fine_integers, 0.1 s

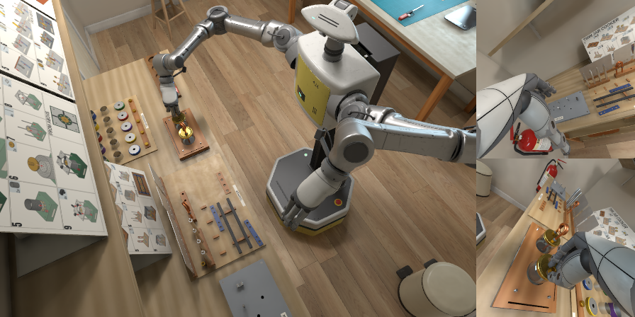R 625 -341 958, 10 -3 -99, 24 97 0, 7, tips 16 38 134, 26 62 136, 6 61 135, -11 47 61. L 425 440 1286, 0 -1 -100, -97 -26 0, 104, tips 9 10 133, 25 -112 135, 6 -113 136, -11 -113 131. Base. Camera 652 682 2061, -14 -50 -85, -91 40 -8
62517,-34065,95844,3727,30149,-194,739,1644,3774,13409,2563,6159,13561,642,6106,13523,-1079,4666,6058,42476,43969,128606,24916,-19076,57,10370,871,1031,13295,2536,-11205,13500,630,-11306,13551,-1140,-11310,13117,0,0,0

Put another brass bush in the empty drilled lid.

62554,-34108,95251,3725,30135,-190,0,1444,4476,13212,2402,5539,13303,642,5978,13495,-1076,4590,6038,42486,43966,128603,24915,-19074,59,10353,916,963,13385,2527,-11169,13482,692,-11241,13474,-1139,-11325,13114,-8,-3,1
